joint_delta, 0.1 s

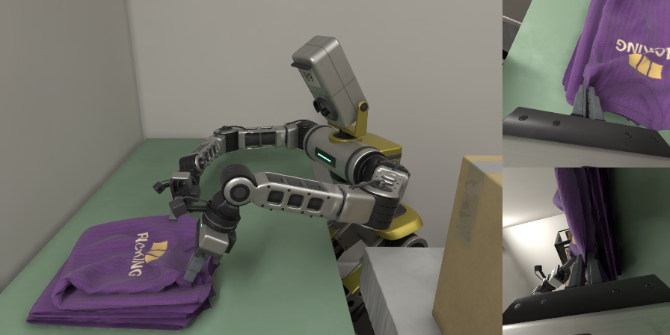R joints 90 18 -87 73 -74 22 -108, 613 105 877, 45 84 -31, -15 -28 -95, 6. L joints 107 46 -91 58 -84 78 -4, 630 350 891, 45 -13 -88, -29 -96 0, 4. Torso joints 174. Base. Camera 749 984 1371, -34 -86 -38, -93 37 -2

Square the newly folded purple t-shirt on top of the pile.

R503484496484496496508499 L498493502478502500484497 B500500500
